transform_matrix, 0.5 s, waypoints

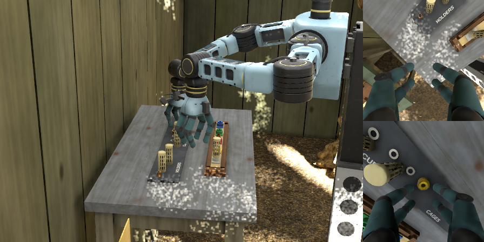R 544 -69 39, 0 0 -100, 86 -50 0, 36, tips 18 -26 131, 19 26 131, -19 25 131, -19 -25 131. L 348 379 179, 0 0 -100, -49 -87 0, 34, tips 19 25 131, 19 -25 131, -19 -25 131, -19 25 131. Base. Camera -30 1675 734, 29 -89 -35, -95 -31 1
right matrix: 0.504 0.864 -0.001 0.544 0.864 -0.504 -0.001 -0.069 -0.001 0.000 -1.000 0.039; gripper: 0.036; thumb: 0.018 -0.026 0.131; index: 0.019 0.026 0.131; middle: -0.019 0.025 0.131; ring: -0.019 -0.025 0.131
left matrix: 0.872 -0.489 0.002 0.348 -0.489 -0.872 0.001 0.379 0.001 -0.002 -1.000 0.179; gripper: 0.034; thumb: 0.019 0.025 0.131; index: 0.019 -0.025 0.131; middle: -0.019 -0.025 0.131; ring: -0.019 0.025 0.131
base: 0.000 0.000 0.000

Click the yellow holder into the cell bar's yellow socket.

right matrix: 0.505 0.863 0.000 0.544 0.863 -0.505 -0.001 -0.069 -0.001 0.001 -1.000 0.022; ring: -0.019 -0.026 0.131
left matrix: 0.872 -0.489 0.002 0.348 -0.489 -0.872 0.001 0.379 0.001 -0.001 -1.000 0.179; index: 0.019 -0.026 0.131; middle: -0.019 -0.026 0.130; ring: -0.019 0.026 0.131
